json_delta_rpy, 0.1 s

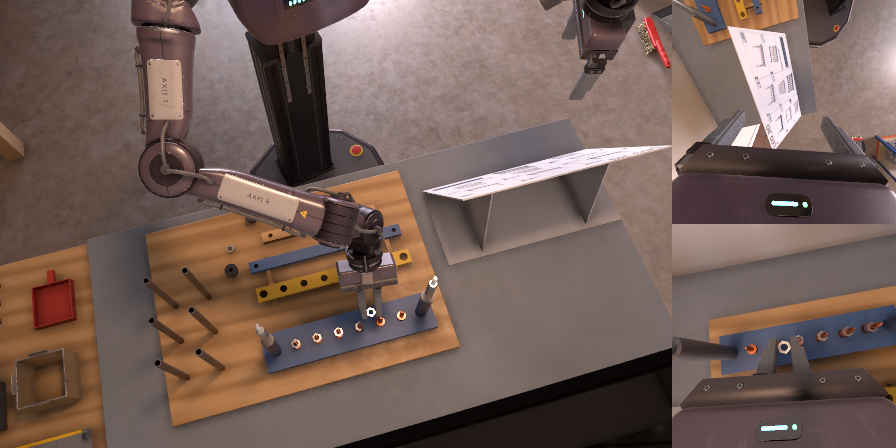R 598 -130 103, 55 -17 -82, -30 -95 0, 18. L 465 300 474, 0 0 -100, -86 50 0, 110. Base. Camera 831 -284 1216, -36 15 -92, 45 89 -3

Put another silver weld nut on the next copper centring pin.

{"right": {"position": {"x": 4.6, "y": 4.9, "z": -2.0}, "rotation": {"roll": 0.2, "pitch": 0.0, "yaw": -1.4}, "grip": 0.00}}
